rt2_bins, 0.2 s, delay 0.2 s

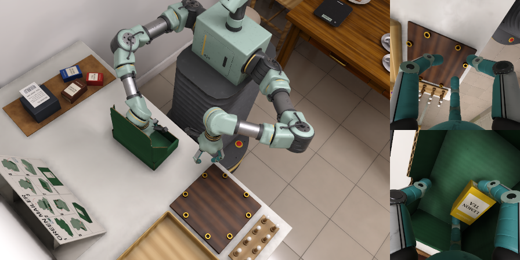R 502 -5 40, -18 -1 -98, 98 7 -18, 86, tips 0 -53 147, 43 27 147, -42 27 146. L 454 271 189, 8 3 -100, -62 -78 -7, 47, tips 0 31 146, 27 -16 147, -27 -16 147. Base. Camera 1044 561 1489, -43 -26 -86, -68 73 11

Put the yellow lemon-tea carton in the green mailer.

0 123 126 158 128 128 134 128 128 127 127 130 128 127 125 128 128 128 128 128 128 128 128 171 128 128 128 128 128 128 128 128 128 128 128 128
